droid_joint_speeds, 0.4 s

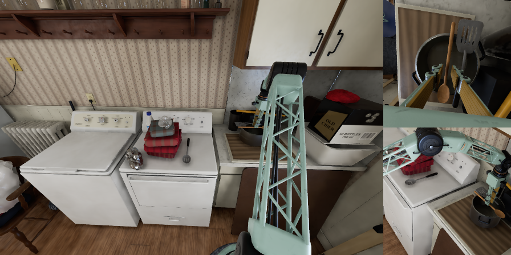R joints 51 57 55 0 67 -111, 678 -792 173, 0 0 -100, 87 -49 0, 30. Torso joints 247. Base. Camera 60 169 762, 75 -38 -53, -45 -89 0

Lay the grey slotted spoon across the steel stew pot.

[-0.13, -0.21, 0.35, 0.00, -0.12, 0.45, 0.83, 0.000, 0.000, 0.000, 0.000]
